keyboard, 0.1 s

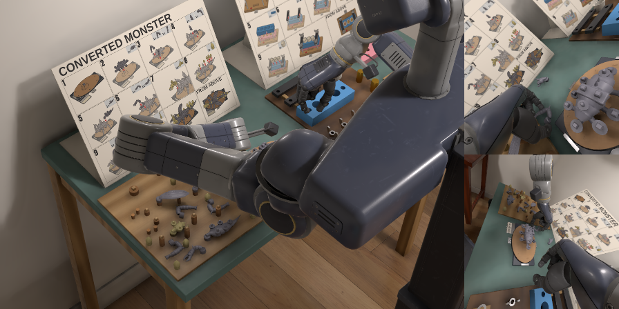R 206 1231 1296, -1 100 -1, -98 -1 -20, 7, tips 15 31 125, 16 62 125, 6 44 74, -10 40 66, -22 39 60. L -10 1330 1205, 0 100 0, 35 0 -94, 20, tips 15 -22 124, 15 -70 125, 6 -44 71, -10 -40 63, -21 -39 57. Base. Camera 1345, 1 73 68, 100 -1 0

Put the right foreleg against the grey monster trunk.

R> a1 r1 s1 L> r1 x15
